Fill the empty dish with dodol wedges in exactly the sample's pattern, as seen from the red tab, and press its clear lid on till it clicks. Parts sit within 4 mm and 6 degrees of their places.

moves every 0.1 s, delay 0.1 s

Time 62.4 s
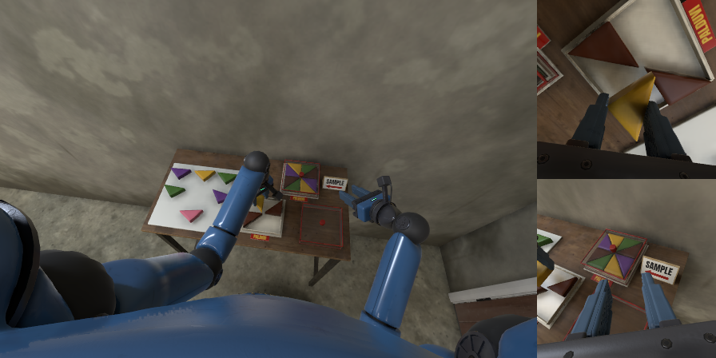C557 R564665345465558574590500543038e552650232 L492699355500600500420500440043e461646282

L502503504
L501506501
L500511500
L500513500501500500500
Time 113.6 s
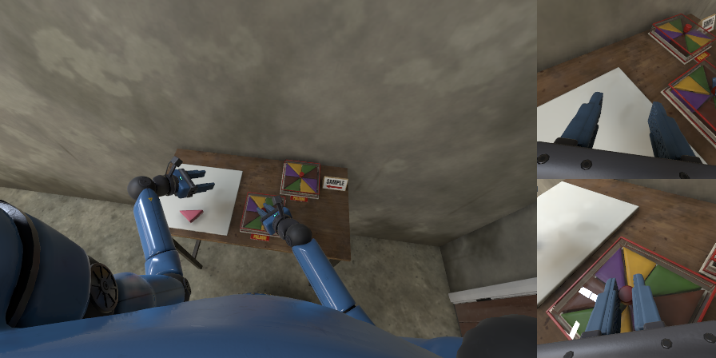C557 R495699346452559565580500560019e558651237 L445684368565557549560500420056e443650267

R500494500
hold
hold
R500497500
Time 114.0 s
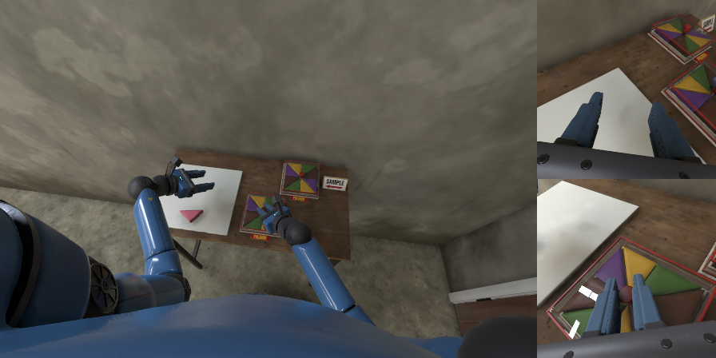C557 R494699346452559565580500560019e558651238 L445684368565557550560500420056e443650267

hold
R500500499
R500502499
R500501499
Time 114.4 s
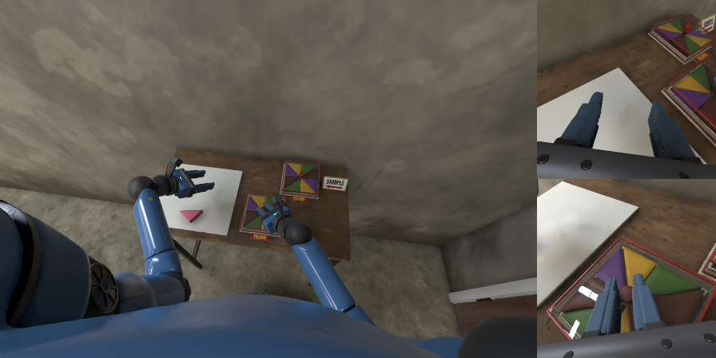C557 R494699346452559565580500560019e558651237 L445684368565557550560500420056e443650267

R500499499500500500523
hold
hold
hold
